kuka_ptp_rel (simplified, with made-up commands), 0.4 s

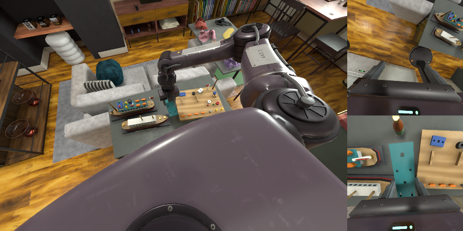R joints 79 46 -103 99 -71 -11 -24, 447 -209 128, 0 0 -100, -24 -97 0, 50. L joints 12 139 3 118 -77 50 120, 348 384 499, 0 0 -100, 0 -100 0, 110. Torso joints 873. Base. Head -31 65. Camera 107 -32 744, 36 -22 -90, -52 -85 0

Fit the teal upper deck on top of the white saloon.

R: PTP_REL {A1 3.90, A2 -9.84, A3 -0.23, A4 0.37, A5 -2.96, A6 2.24, A7 43.23}
R: GRIP(44.3)
L: PTP_REL {A1 0.05, A2 0.13, A3 0.01, A4 -0.10, A5 -0.07, A6 0.16, A7 -0.13}
SET_torso({t1 -1.0})
